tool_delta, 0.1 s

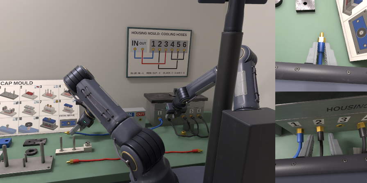R 208 449 1189, -17 75 64, 97 0 25, 33. L -319 491 1035, -68 73 -4, -6 0 100, 14. Base. Camera 526, 1 25 97, 100 -4 0

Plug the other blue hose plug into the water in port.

R504505470499500501506 L521501468495500506486
